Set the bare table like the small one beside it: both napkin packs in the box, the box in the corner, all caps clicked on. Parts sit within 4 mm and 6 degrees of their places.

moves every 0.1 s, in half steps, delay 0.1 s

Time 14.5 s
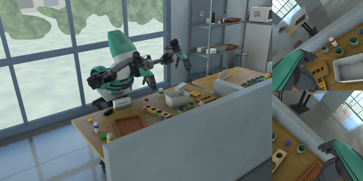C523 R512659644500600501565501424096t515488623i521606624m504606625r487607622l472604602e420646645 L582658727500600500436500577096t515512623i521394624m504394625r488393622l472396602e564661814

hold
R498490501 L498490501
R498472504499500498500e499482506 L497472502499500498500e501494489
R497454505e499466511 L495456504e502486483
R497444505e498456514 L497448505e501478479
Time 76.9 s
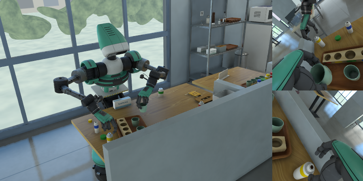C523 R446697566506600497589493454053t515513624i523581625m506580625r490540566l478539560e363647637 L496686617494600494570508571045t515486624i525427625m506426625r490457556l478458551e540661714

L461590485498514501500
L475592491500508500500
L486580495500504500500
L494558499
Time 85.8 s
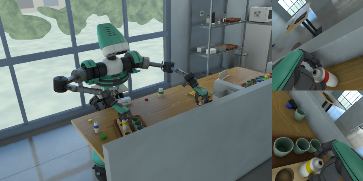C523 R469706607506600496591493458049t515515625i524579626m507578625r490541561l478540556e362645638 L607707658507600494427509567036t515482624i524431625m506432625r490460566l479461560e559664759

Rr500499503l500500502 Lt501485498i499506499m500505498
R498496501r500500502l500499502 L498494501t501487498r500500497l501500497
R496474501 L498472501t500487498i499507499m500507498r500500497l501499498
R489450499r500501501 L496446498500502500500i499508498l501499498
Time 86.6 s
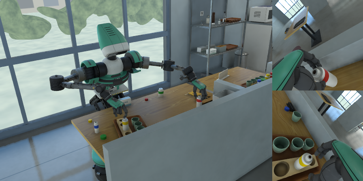C523 R458694605506600496591493458049t515515625i524579626m507578625r490540566l478539559e354644642 L600692655506600494431509572033t515480624i523432625m506432625r490460560l479460554e559660758

R401488481 L408492457500526500500
R401488484 L407494456500526500500e497500477
R401488484 L407492456500526500500m500507497r500499499l500499499e496498472
R405488483 L407490456500526500500e495500468
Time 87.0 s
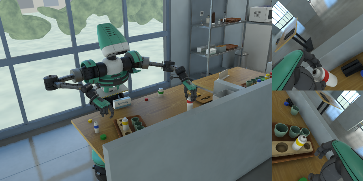C523 R437691601506600496591493458049t515515625i524579626m507578625r490540566l478539559e340647654 L580690646506600493446509584033t515480624i523432625m506432625r490459557l478459552e559661754

R422490485 L407494456500526503500e493504465
R443492489 L406494454500526503500r499499499e490504462
R471496495 L407492456500526500500e488502459
R492498499 L407492456500526500500e487502454
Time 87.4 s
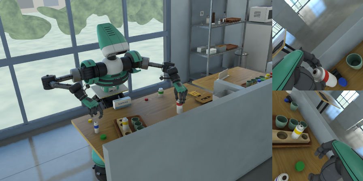C523 R421689598506600496591493458049t515515625i524579626m507578625r490540566l478539559e333650663 L560689636503600492464508593033t515480624i523432625m506432625r490458556l478458551e557661747

L407492456500526500500e483502452
R500500500 L407494456500526500500e481502449
L407490456498526501500e478500449
L407492456498526501500e475502446
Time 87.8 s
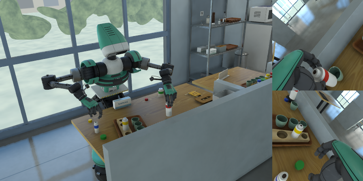C523 R421689598506600496591493458049t515515625i524579626m507578625r490540566l478539559e333650663 L539688626502600492483508598032t515480624i523432625m506432625r490458556l478458551e554661736

L407492456498526501500e471498444
L407494456500524500500
L407490456500524500500
L406492457500526500500
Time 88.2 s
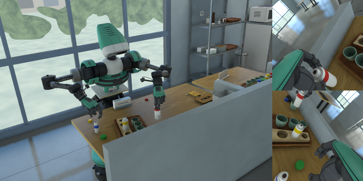C523 R421689598506600496591493458049t515515625i524579626m507578625r490540566l478539559e333650663 L519686616500600492502508600032t515480624i523432625m506432625r490458556l478458551e548661724

L407492456498526501500
L407492456498526501500
L408492457498526501500e447486448
L408492457499526498500e442482449
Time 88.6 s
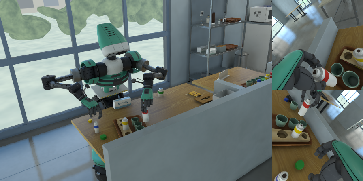C523 R421689598506600496591493458049t515515625i524579626m507578625r490540566l478539559e333650663 L498685606498600492522508597032t515480624i523432625m506432625r490458556l478458551e537661711

L407492456499524498500e432484449
L408498457498524501500e426488451
L418518463498522501500e433490463
L434540470498518501500e446488473
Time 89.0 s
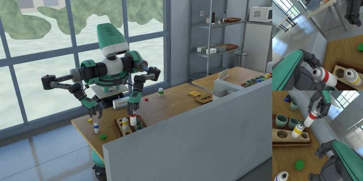C523 R421689598506600496591493458049t515515625i524579626m507578625r490540566l478539559e333650663 L478685597497600493540508591032t515480624i523433625m506432625r489458556l478458551e522657700

L462550481498512501500e471494485
L487548493e492502496
L500530500e503504500
L501506502
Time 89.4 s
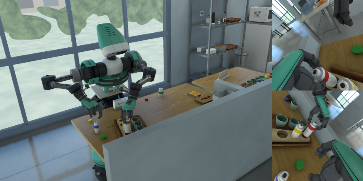C523 R421689598506600496591493458049t515515625i524579626m507578625r490540566l478539559e333650663 L471696593496600493546508588032t515480624i523433625m506432625r490458556l478458551e515656696

L501500502
hold
hold
hold
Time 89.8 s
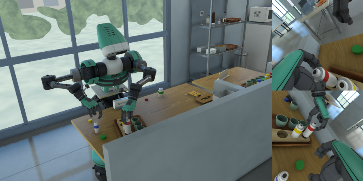C523 R421689598506600496591493458049t515515625i524579626m507578625r490540566l478539559e333650663 L471696593496600492546509588032t515480624i523433625m506432625r490458556l478458551e515656696

L501500502503504500500
L503504500504506502500
L500510500e495496497
L500514500e502494499
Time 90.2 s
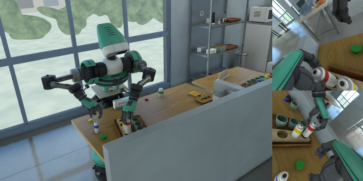C523 R421689598506600496591493458049t515515625i524579626m507578625r490540566l478539559e333650663 L471697593495600494548507587032t515480624i523433625m506432625r490458556l478458551e514656695

L502514499e502496499
L501518502
L500522500e500500500
L500526500t501489498i500505499m500505499r500499500e498502501
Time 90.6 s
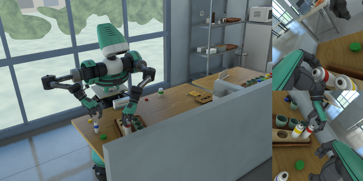C523 R421689598506600496591493458049t515515625i524579626m507578625r490540566l478539559e333650663 L471702593495600494548507587032t515480624i523433625m506432625r490458556l478458551e514656695

L500516500t500496500i500502500m500502500
L500506503t500501500i500499500m500499500r500501500
Lt500501500i499499500r500501500
Lt500501500i500498500m500498500
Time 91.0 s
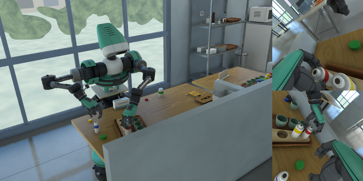C523 R421689598506600496591493458049t515515625i524579626m507578625r490540566l478539559e333650663 L471705593495600494548507587035t515481625i524431625m506431625r490458556l478458551e514656695

Lt500502500i500498500m500498500
Lt500505500i500492500m500493500r500500501l500501501
Li500492500m500492500r500502503l500500503
Lt500502500r500501506l501502505
Ll500501503
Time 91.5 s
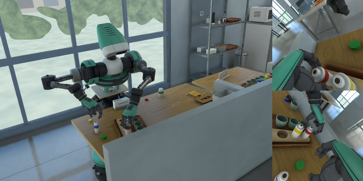C523 R421689598506600496591493458049t515515625i524579626m507578625r490540566l478539559e333650663 L471705593495600494548507587046t515485625i523424625m506424625r490459558l478459552e514656695

L500496500r500500503l501502504
L500482500r500500502
L500464500r500500502l501501503
L498446501r500500502
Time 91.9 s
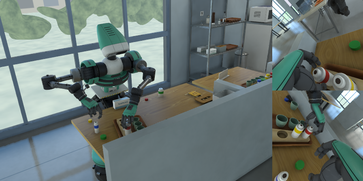C523 R421689598506600496591493458049t515515625i524579626m507578625r490540566l478539559e333650663 L471703593495600494548507587049t515486625i524422625m506421625r490460563l479461557e514656695

L498436501r500500502
L500444500r500500502l500500501
L500460500e499472498
L500478500e500478500
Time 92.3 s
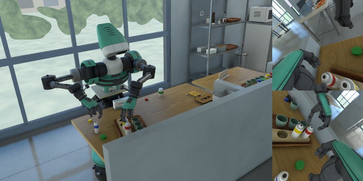C523 R421689598506600496591493458049t515515625i524579626m507578625r490540566l478539559e333650663 L471691593495600494548507587049t515486625i524422625m506421625r490460565l479461559e514651695

hold
hold
hold
hold
B497505494
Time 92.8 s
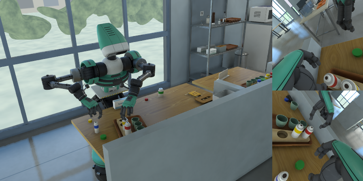C523 R421689598506600496591493458049t515515625i524579626m507578625r490540566l478539559e333650663 L471689593495600494548507587049t515486625i524422625m506421625r490460566l478461560e514648695

B493514484
B489525473
B485534464
B481541456
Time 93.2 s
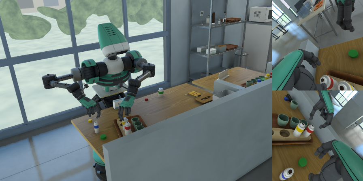C523 R417689603506600497589493454049t515515625i524579626m507578625r490540566l478539559e332650673 L467689596495600495552507585049t515486625i524422625m506421625r490460566l478461560e515648697

B478547449
B477551444
B477552442
B477552443
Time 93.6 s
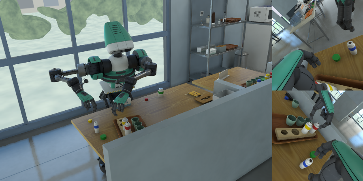C523 R408689626505600495581493441049t515515625i524579626m507578625r490540566l478539559e334650707 L456689611494600496564507576049t515486625i524422625m506421625r490460566l478461560e518648703

B478550446
B480546450
B483539457
B486531465
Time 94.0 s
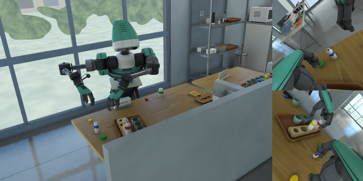C523 R402689651504600494570493429049t515515625i524579626m507578625r490540566l478539559e342650743 L447688628493600496576507564049t515486625i524422625m506421625r490460566l478461560e523648708

B489522475
B494512486
hold
hold
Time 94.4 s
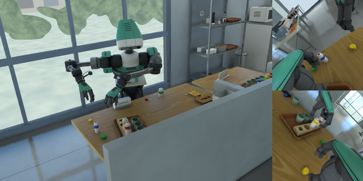C523 R401688663503600494564493424049t515515625i524579626m507578625r490540566l478539559e348650759 L444688637493600497581508558049t515486625i524422625m506421625r490460566l478461560e526648711

hold
hold
hold
hold
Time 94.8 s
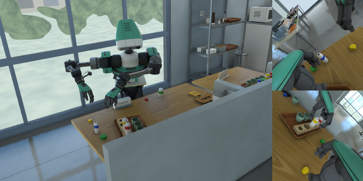C523 R400689662504600494564493424049t515515625i524579626m507578625r490540566l478539559e348650759 L443689636493600497581507558049t515486625i524422625m506421625r490460566l478461560e525648710

hold
hold
R508506478500502500500t500502500i500498500m500499500 L500502513500510500500t500502500i500497500m500497500
R516512455500504500500t500507499i500496499m500497499r500500499l501500499 L501504527500520500500
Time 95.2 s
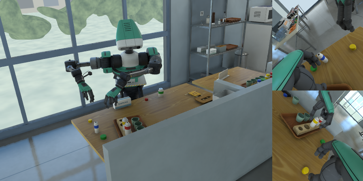C523 R400689662504600494564493424049t515515625i524579626m507578625r490540566l478539559e348650759 L443689636493600497581507558049t515486625i524422625m506421625r490460566l478461560e526648710

R523520432500504500500t500503500i500498500m500499500r500500501l501500500 L501506534499526498500e523504500
R527524418500506500500t500507499i500496499m500496499r500500499l501500499 L502508542499532498500e524498499
R529526411499508498500t499499500i501500500m500500501r500500501l500500501 L500508548500536500500e522504498
R529524411497508500500i500501500 L500510548502536499500
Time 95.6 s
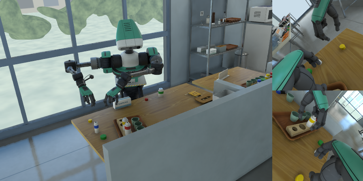C523 R405693649504600495562494421041t516520624i524575625m507576625r490540566l479539559e351647746 L443690644493600497591507542053t514487625i524419625m506419625r490460566l478461560e530649710

R531524410497506500500i500502500m500501500 L500510548500536497500
R531524410497506500500t500498500 L500508548499536498500
R529526411497508500500e552500424 L500508548500536500500
R528524415498508501500e557500427 L500510548502536499500
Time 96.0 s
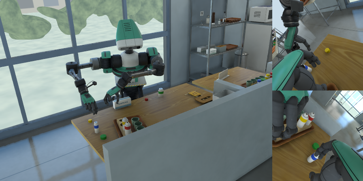C523 R412699629504600494558493419043t515518624i524576625m507576625r490540566l479539560e360646728 L443692654494600498599506515053t514487625i524419625m506419625r490460566l478461560e534652710

R523518429e553500444 L500510548500536497500
R516512449497504500500 L500508548499536498500
R507506474 L500506548499536498500
L500510548500536497500
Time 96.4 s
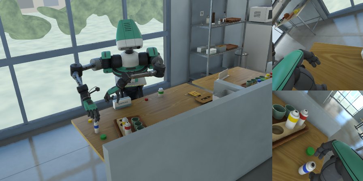C523 R417704614504600494554493416043t515518624i524576625m507576625r490540566l479539560e372647715 L443694665495600499599505488053t514487625i524419625m506419625r490460566l478461560e534654711

L498510550500536497500
L500508548499536498500e497502500
L500508548500536500500
L501510547500534497500
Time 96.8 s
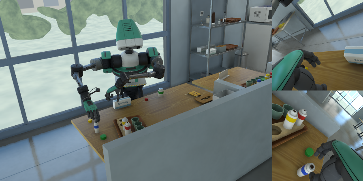C523 R417704613504600493554492416043t515518624i524576625m507576625r490540566l479539560e372647714 L443696675496600499592503461053t514487625i524419625m506419625r490460566l478461560e534656711

L500508548500534497500
L500508548500536497500
L500508548499536498500
L500508548499536498500e489492499
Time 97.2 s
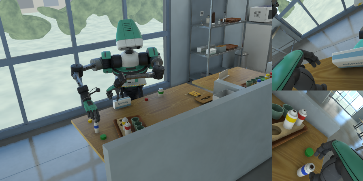C523 R417704613504600493554492416043t515518624i524576625m507576625r490540566l479539560e372647714 L443698686498600500579502438053t514487625i524419625m506419625r490460566l478461560e532658711

L500508548500536497500e489480499
L499508547500534497500e486488498
L499510547499534498500e486500501
L501512540499530498500e486504501
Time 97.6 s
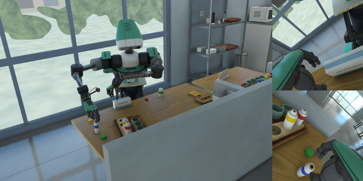C523 R417704613504600493554492416043t515518624i524576625m507576625r490540566l479539560e372647714 L443700696499600500559500419053t514487625i524419625m506419625r490460566l478461560e530656711

L501520527502520499500e488508501
L501528517502512499500
L501518507
L500506503
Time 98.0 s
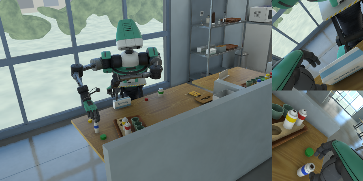C523 R417704613504600493554492416043t515518624i524576625m507576625r490540566l479539560e372647714 L443705703500600500545500411053t514487625i524419625m506419625r490460566l478461560e527658711

hold
hold
R500520500 L500514500
R503542500501500502500 L497528500500502497500
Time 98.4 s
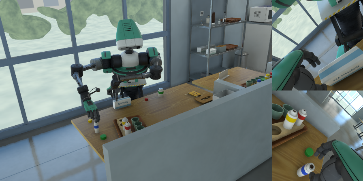C523 R417704613504600493554492416043t515518624i524576625m507576625r490540566l479539560e372647714 L443706703500600499545500410053t514487625i524419625m506419625r490460566l478461560e527658711

R503550500 L497532500
R500542500 L500526500
R501526502 L501516502
R501506502
